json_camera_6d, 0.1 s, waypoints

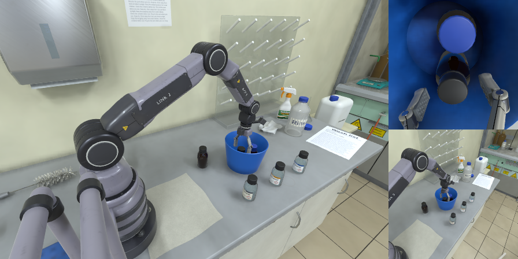R 210 81 809, 0 86 51, 60 41 -68, 62. Camera 591, 0 -86 -51
{"arm": {"position": [0.210, 0.081, 0.809], "rotation": [0.797, -0.305, 0.521, 0.604, 0.408, -0.685], "gripper": 0.062}}

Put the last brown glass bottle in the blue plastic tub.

{"arm": {"position": [0.208, 0.049, 0.790], "rotation": [0.797, -0.306, 0.521, 0.604, 0.408, -0.684], "gripper": 0.062}}
